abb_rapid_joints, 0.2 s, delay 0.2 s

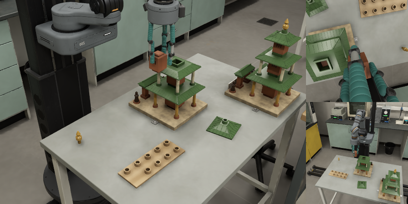R joints -32 34 11 113 -19 65 -51, 496 65 286, 1 -1 -100, 52 -85 1, 54. Torso joints 828. Camera 1225 -765 856, -56 60 -57, 73 68 0
MoveAbsJ [-31.8,34.3,10.7,113.1,-18.7,65.4,-51.2], vmax, fine, tool0;
g_MoveTo 53.8;
Set_torso [828.1];

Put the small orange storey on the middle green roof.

MoveAbsJ [-39.2,28.4,13.1,105.8,-20.1,71.8,-39.9], vmax, fine, tool0;
g_MoveTo 47.2;
